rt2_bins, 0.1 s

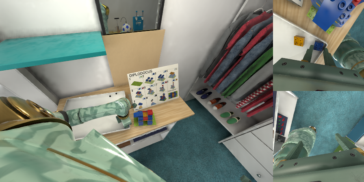R 246 -329 -4, 0 0 -100, 0 -100 0, 110. L 295 237 49, 1 0 -100, -51 -86 0, 34. Base. Head 31 47. Camera 111 41 646, 58 35 -73, 51 -86 0

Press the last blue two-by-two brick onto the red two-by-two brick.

0 128 128 128 128 128 128 0 128 128 127 128 128 128 176 128 128 128 128 128
